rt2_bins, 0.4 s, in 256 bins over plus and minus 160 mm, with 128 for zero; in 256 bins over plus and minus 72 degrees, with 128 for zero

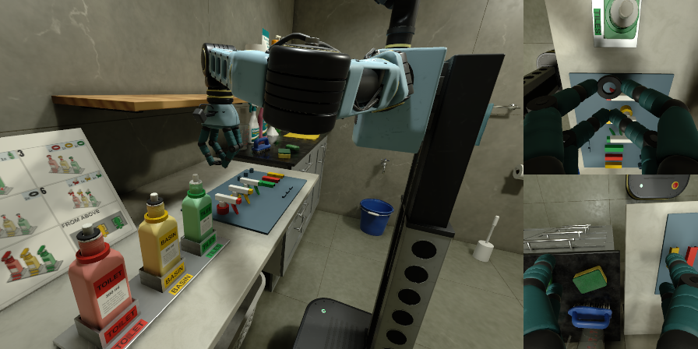R 348 -347 255, 0 0 -100, 0 100 0, 112, tips 19 -66 131, 19 66 131, -19 66 131, -19 -66 131. L 398 319 208, 0 -1 -100, 100 3 0, 21, tips 19 17 130, 19 -20 131, -19 -7 130, -19 4 129. Base. Camera 70 795 376, 39 -86 -34, -90 -43 4

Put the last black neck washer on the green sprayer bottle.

0 128 128 128 128 128 128 0 128 128 128 128 128 128 128 128 128 128 128 128 133 151 130 128 128 128 241 128 128 128 128 128 128 128 128 128 128 128 128 128 128 128
